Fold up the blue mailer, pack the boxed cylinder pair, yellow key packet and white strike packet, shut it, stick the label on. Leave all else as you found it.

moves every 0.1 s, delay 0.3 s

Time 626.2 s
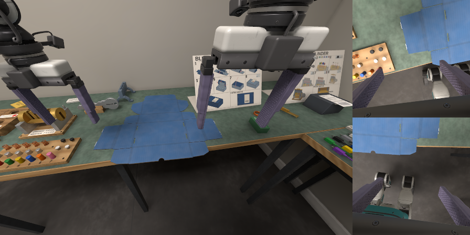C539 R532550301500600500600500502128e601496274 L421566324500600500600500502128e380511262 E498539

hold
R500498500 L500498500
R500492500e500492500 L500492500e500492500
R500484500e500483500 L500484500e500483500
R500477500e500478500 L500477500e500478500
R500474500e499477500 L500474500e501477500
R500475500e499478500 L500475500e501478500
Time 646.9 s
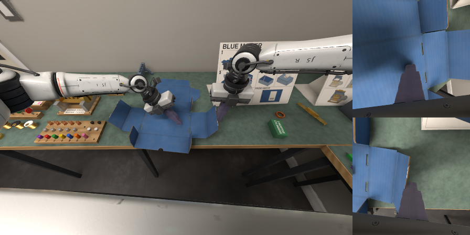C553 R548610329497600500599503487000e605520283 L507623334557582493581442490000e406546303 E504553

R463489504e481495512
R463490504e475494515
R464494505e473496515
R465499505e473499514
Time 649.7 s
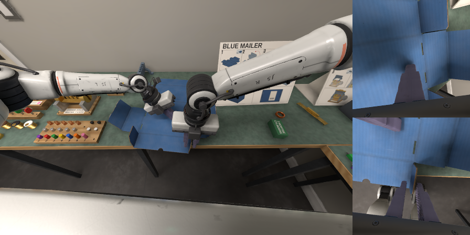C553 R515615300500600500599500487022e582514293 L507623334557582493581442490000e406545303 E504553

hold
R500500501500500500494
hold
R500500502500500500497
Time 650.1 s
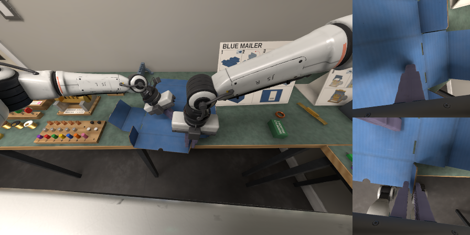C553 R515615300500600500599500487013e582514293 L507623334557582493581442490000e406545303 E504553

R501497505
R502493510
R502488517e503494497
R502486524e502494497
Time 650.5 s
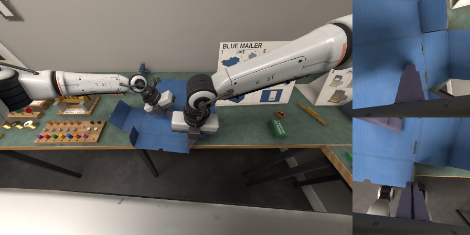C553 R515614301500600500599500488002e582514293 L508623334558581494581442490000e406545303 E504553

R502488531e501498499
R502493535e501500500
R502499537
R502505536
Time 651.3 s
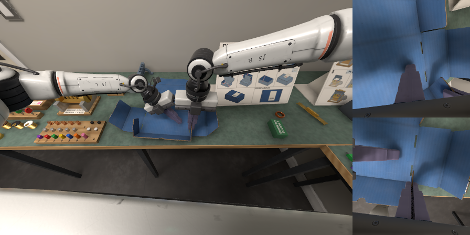C553 R518610319500600497599500489003e583516294 L508623335558581495581442490000e406545303 E504553

R500510507484501501500
R499507503485501502520
R499504500492501501500
hold
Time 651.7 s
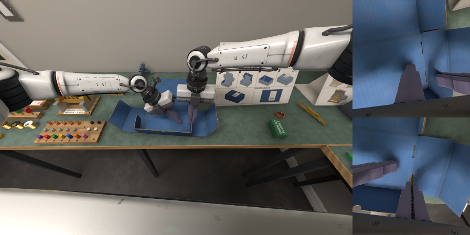C553 R519614326498598480599500488002e579524297 L508623335558581495581442490000e406545303 E504553

R499501499500500500500
R500497501501500500500
R501479507504500499500
R502461516508500499500e502471495
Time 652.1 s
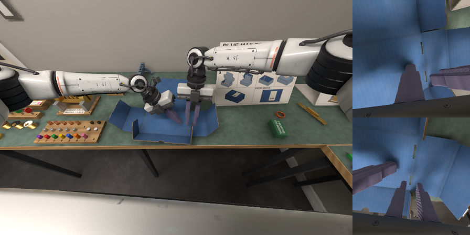C553 R519615326496595469599500488023e575531298 L508623335558581495581442490000e406545303 E504553

R503463530510500499500
R504476543510500499500
R505489551510500499500
R505499553510500499500
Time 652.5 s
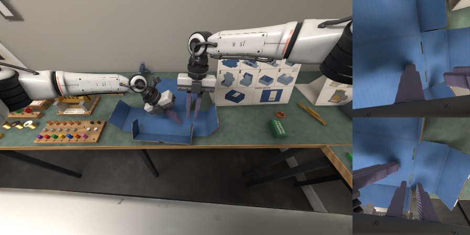C553 R519604331497597478599500488023e576524297 L508623335558581494581442490000e406545303 E504553

R505510552511500499500
R505517547510500499500
R503513529507500499500
hold
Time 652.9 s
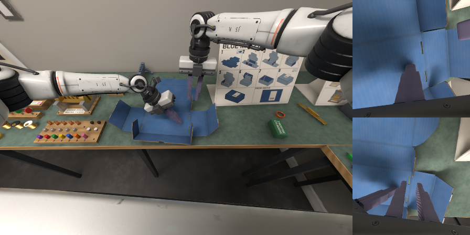C553 R522600353499600492599500488023e569523298 L508623334558581494581442490000e406545303 E504553

hold
hold
hold
R501501501
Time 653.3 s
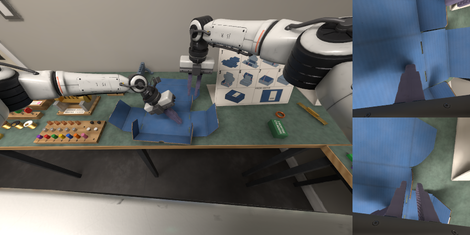C553 R523604363500600500599500488023e562528299 L508623334558581494581442490000e406545303 E504553

R500512503
R499531506500498500500
R498534506
R499518503500499500500
hold
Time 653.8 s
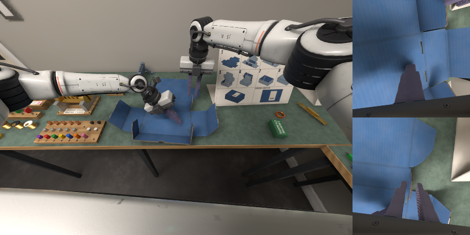C553 R523606363500600500599500488023e562529300 L508623335558581494581442490000e406545303 E504553

hold
R500500501500500500491
hold
hold
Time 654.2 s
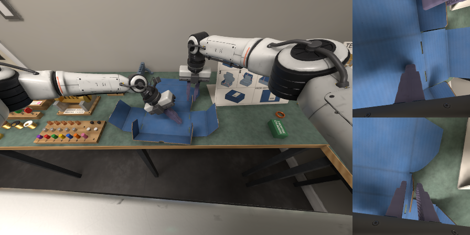C553 R523615365500600500599500490023e559535300 L508623334558581494581442490000e406545303 E504553

hold
hold
R500500500500500500494
hold
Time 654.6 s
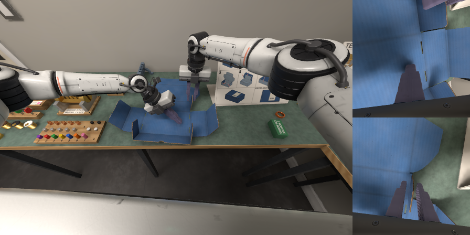C553 R523615365500600500599500490023e559535300 L508623334558581494581442490000e406545303 E504553

R501500500500500500497
hold
hold
R500498498
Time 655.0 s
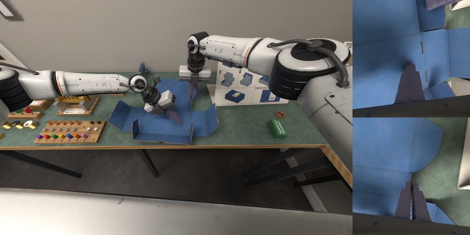C553 R523615365500600500599500490005e559535300 L508623334558581494581442490000e406545303 E504553

R500495494
R499490487
R498486480e517481498
R497487473e519479496
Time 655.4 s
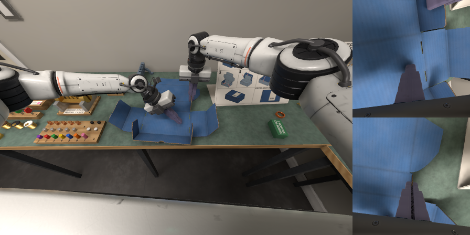C553 R523614364500600500599500490002e560535300 L508623334558581494581442490000e406545303 E504553

R496491467
R495497463
R494504463
R495511466497498500500
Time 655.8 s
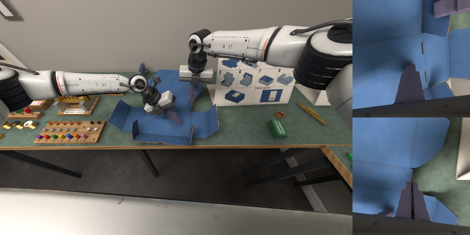C553 R523610358501600503599500489003e569527299 L508623333558581493581442490000e406545303 E504553

R495516471498498500500
R497519477503498499500
R497518484510498498500
R498515491514498498500
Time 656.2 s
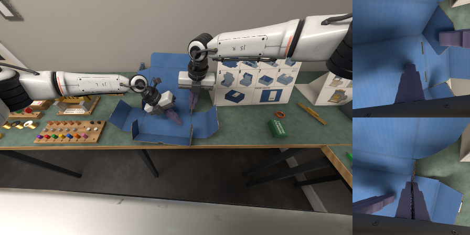C553 R521610347501600504599500488003e576521297 L508623333558581493581442490000e406546303 E504553

R499511496514499498500e497485496
R499508499510499499500e495490498
R499505501504499500500e497497500
hold
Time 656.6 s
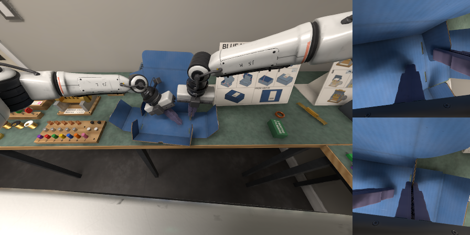C553 R520615339503598522599500489002e579517295 L508623334558581493581442490000e407546303 E504553

hold
hold
R499506501505499499500 L496496501
R499507500509499499500 L494486500
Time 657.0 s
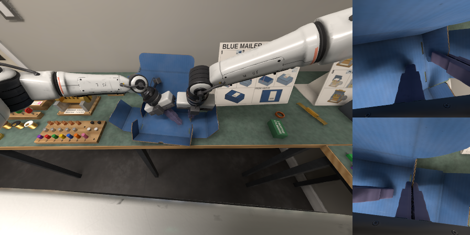C553 R520616338503595531599500489002e578514294 L508623333558581493581442490000e407546303 E504553

R499506499506499499500 L493478499498496502500
L492477499496491503500
L490479498495487504500
L487480497494484504500
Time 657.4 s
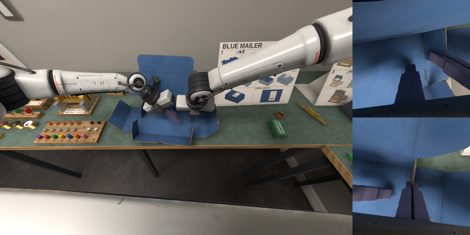C553 R520617337504592538599500490002e577512293 L507621333557582493581442490000e405544302 E504553

L484482498493483505500
L482485497493483505540
L481487497493484505540
L480488497493484505540e491482491
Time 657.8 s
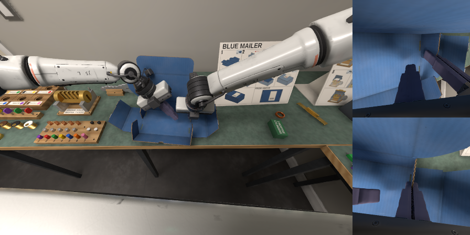C553 R520617338504592539599500490002e577512294 L502611332554584498584447510000e401535300 E504553

L480488497493483504540e491482490
L479489496493483505540
L478489497493483505525
L479489497493483505500
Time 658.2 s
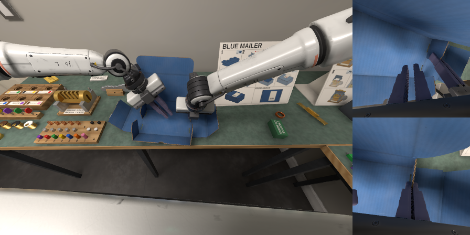C553 R520617338504592539599500490002e577512294 L494604331547588502582455536023e397527297 E504553

L479489497493484505500
L479490496493484505500
L478492495493483505500
L478494493493483505500
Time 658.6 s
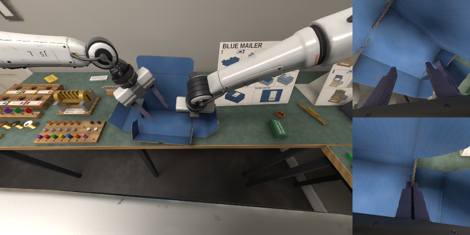C553 R520617338504592539599500490002e577512294 L484599330540592505572466561066e393521292 E504553

L478496492493484505500
L478498491493484505500e493492490
L478500490493483505500e493493490
L479502489494483505500e493497491
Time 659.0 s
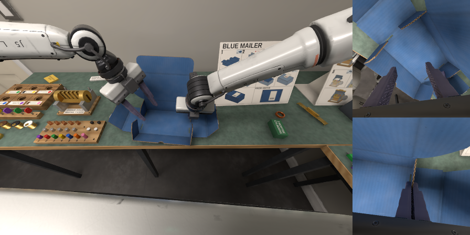C553 R520617338504592539599500490002e577512294 L474595328532595504555478580066e389518288 E504553

L480505489494483505500e494498492
L481508489493484505500e495498494
L485513491494487504500e497501497
L489519494496490503500
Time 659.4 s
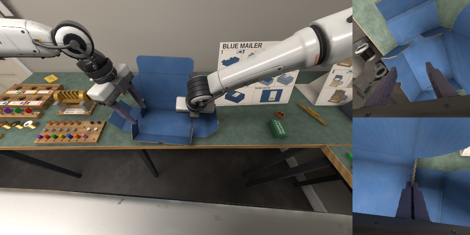C553 R520617338504592539599500490002e577512294 L465595323524597502534490594066e386516283 E504553

L494523496497494502500
L498522499
L500514500
hold
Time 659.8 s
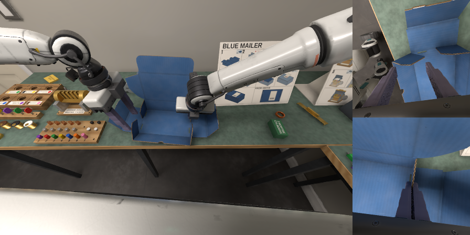C553 R520617338504592539599500490002e577512294 L458600319518598499514499599066e384516282 E504553

hold
hold
L501500508
L501499515501499500500
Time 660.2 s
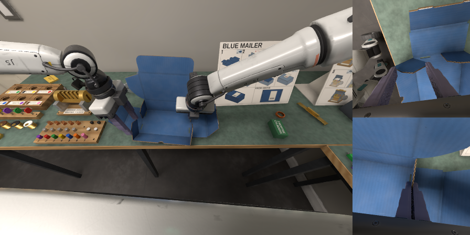C553 R520617338504592539599500490002e577512294 L457607319517598497512501599066e384518283 E504553

L502498518
L502497518
L501499519
L502501520
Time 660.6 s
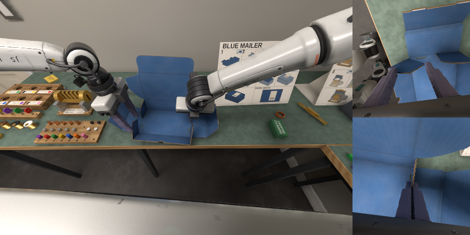C553 R520617338504592539599500490002e577512294 L458606323517599498511500599066e386518284 E504553

L502504520e510499509
L501506520e510500509
L501510519e509505510
L501513517e508506509
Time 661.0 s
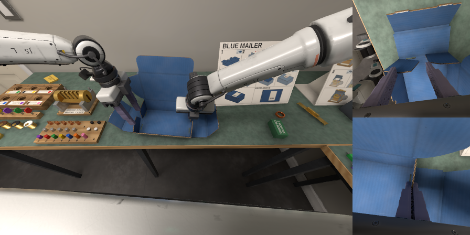C553 R520617338504592540599500490002e577512294 L459605331517598498511500599066e389518288 E504553

L500511510e504505505
R500503499499500500518 L499508503501501500488e502501502
Le500500500
hold
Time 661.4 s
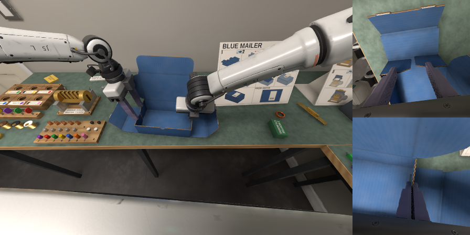C553 R520617338504592540599500490002e577512294 L460607338518598498511500599065e394519292 E504553

L498507500
hold
R499500501
R499496500
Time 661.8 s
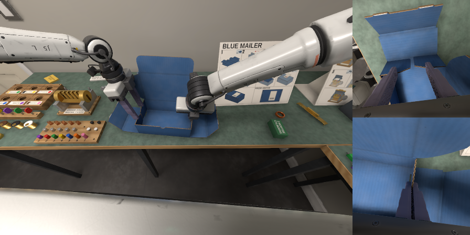C553 R520617337504592539599500490007e577512294 L460608339518598499512499599055e394519293 E504553

R500478497497500500500
R503459494493500500500
R511452490491500501500
R520456486491501501480
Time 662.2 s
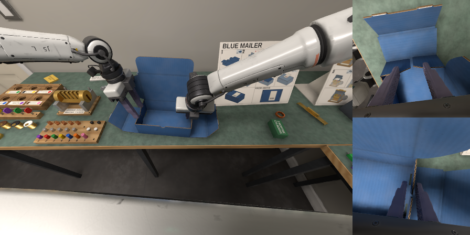C553 R520616337504592538599500490020e577512294 L460608339518598499512499599054e394519292 E504553

R533469485491501501500
R543483486490500501500e539496479
R549498489490500500500
R549510493491501500500
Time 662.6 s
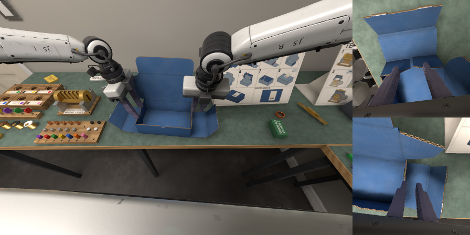C553 R526596332503596527599500489020e586504287 L460608339518598499512499599054e394519292 E504553

R542525496491501500500
R531537498491500500500
R515546499491500500500
R502547500492501500500e490522517
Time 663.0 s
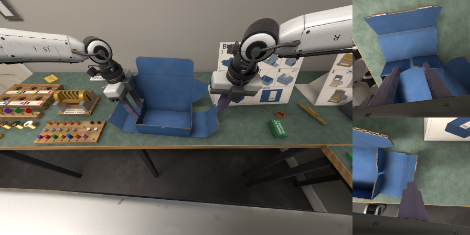C553 R547597327501599513599501489000e603506278 L460608339518598499512499599054e394519292 E504553

R498530500495500500500
R499510500
hold
hold
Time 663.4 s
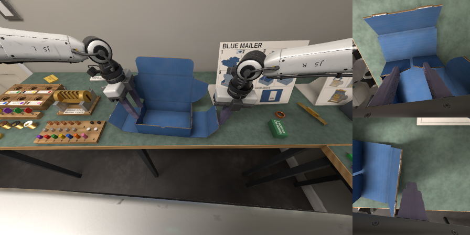C553 R552616326500600500599500489000e605516281 L460608339518598499512499599054e394519292 E504553

R489497502500501502500
R478495503501501505500
R475494503501501505500
R476494502501501506514
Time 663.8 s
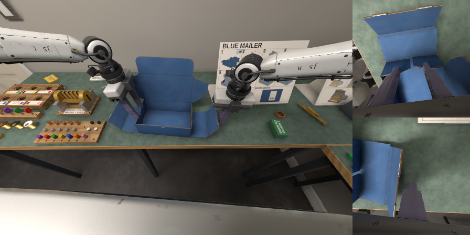C553 R552616326500600500599500489000e605518283 L460608339518598499512499599054e394519292 E504553

R482490502501501510500
R489486501501500514522
R488485502502500517500
R484487502502500516508
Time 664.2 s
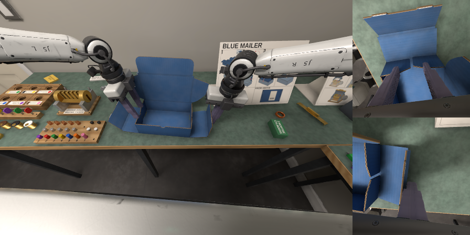C553 R541613327490600502599510487000e603518284 L460608339518598499512499599054e394519292 E504553

R482490502502500515500
R479493502501500513500e508508495
R477495503500500508500e496501504
R475497504500500503500
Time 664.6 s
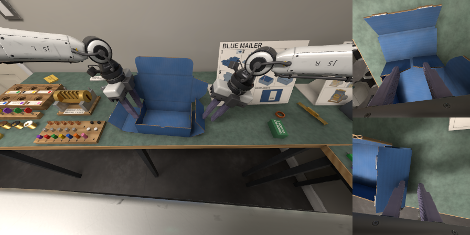C553 R536607328468595505594533488029e611522278 L460608339518598499512499599054e394519292 E504553

R474500504
R475503503
R478505503
R481506503500500499500
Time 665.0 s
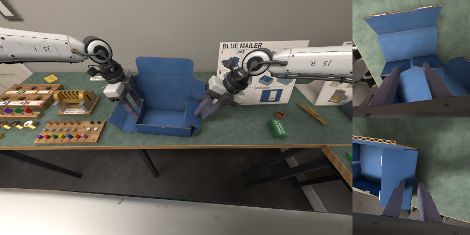C553 R526605330458591505590542488030e611523279 L460608339518598499512499599054e394519292 E504553

R489506502499500492500
R496506501498500485500
R498508501498500482500
R498511501498500482500
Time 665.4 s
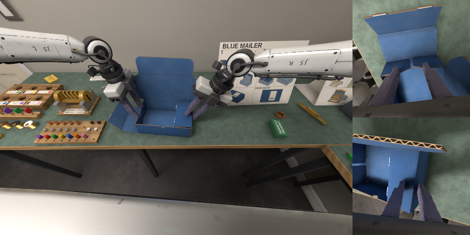C553 R517607331460592505591540488030e603523285 L460608339518598499512499599054e394519292 E504553

R498512501499500482500e456490513
R499513500498500482500e455493511
R500514500498500483500
R503514500499500486495
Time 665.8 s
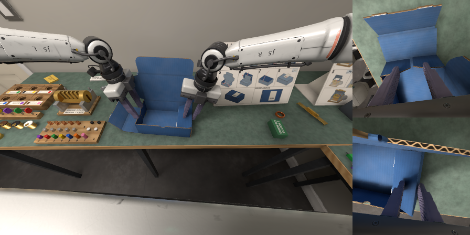C553 R516609331486599502598514487031e588518292 L460608339518598499512499599054e394519293 E504553

R505514500500500497500
R505513499501500507490
R504508499501500507470
hold
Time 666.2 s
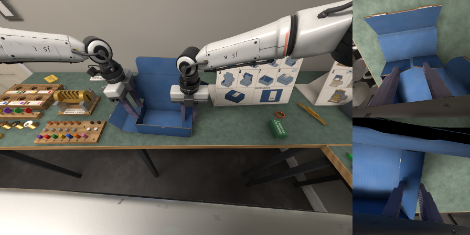C553 R517614331508600499599492487031e571516296 L460608339518598499512499599054e394519292 E504553

R501503500
hold
hold
hold
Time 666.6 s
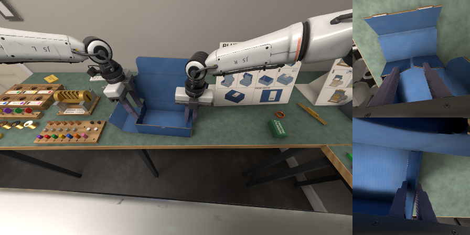C553 R518616331500600501599500488017e577518296 L460608339518598499512499599054e394519293 E504553

R500503500
hold
hold
hold
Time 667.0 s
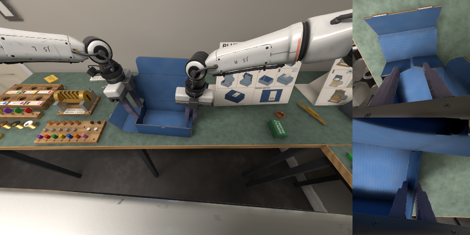C553 R518616331500600501599500488016e577518295 L460608339518598499512499599054e394519293 E504553

hold
hold
hold
hold
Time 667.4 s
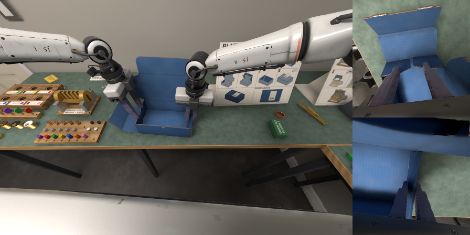C553 R518616331500600501599500488014e577518295 L460608339518598499512499599054e394519293 E504553

hold
hold
hold
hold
